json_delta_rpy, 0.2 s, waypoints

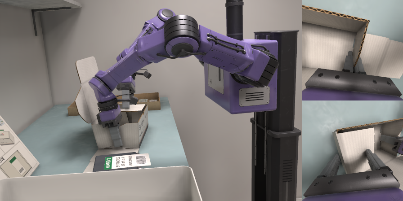R 475 -71 93, 8 41 -91, 18 89 42, 81. L 520 145 26, -16 4 -99, 22 98 0, 6. Base. Camera 483 1153 391, -8 -97 -22, -99 10 -7

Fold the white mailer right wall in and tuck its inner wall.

{"right": {"position": {"x": 0.8, "y": -1.6, "z": -24.0}, "rotation": {"roll": -10.6, "pitch": 1.9, "yaw": -0.1}, "grip": 0.79}, "left": {"position": {"x": -0.7, "y": -0.1, "z": -4.9}, "rotation": {"roll": 0.5, "pitch": 1.5, "yaw": -0.3}, "grip": 0.00}}
